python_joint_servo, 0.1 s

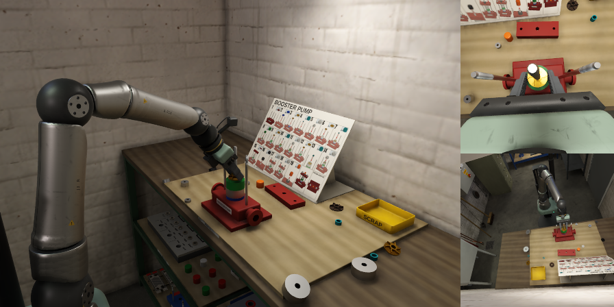R joints -52 9 -32 106 -13 34 30, 564 177 149, 57 1 -82, 1 -100 0, 42. Torso joints 321. Base. Camera 27 -688 597, 48 80 -35, 85 -52 -1
arm.servo_j([-0.913, 0.158, -0.553, 1.848, -0.231, 0.602, 0.530])
arm.gripper.move(0.042)
torso.move(0.321)
base.move(0.000, 0.000, 0.000)

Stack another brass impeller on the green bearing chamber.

arm.servo_j([-0.910, 0.164, -0.551, 1.857, -0.229, 0.587, 0.531])
arm.gripper.move(0.040)
